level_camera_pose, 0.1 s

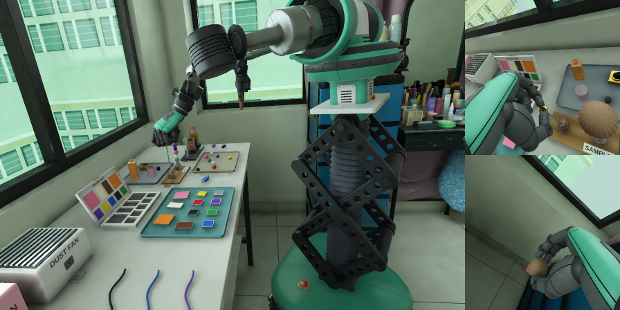R 29 207 1447, 1 100 2, 9 -2 100, 26, tips 14 25 124, 24 66 125, 6 66 125, -10 43 56, -22 42 51. L -260 283 918, -10 98 14, 83 0 56, 2, tips 18 -34 106, 19 -57 108, 6 -44 65, -10 -42 57, -22 -41 52. Base. Camera 414, -3 34 94, 100 8 0
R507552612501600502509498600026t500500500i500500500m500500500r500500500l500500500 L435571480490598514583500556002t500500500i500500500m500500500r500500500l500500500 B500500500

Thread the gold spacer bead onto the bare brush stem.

R507552612501600502509498600012t500511498i499496499m501495498 L435572479490598514583500556000t500498499i500503498
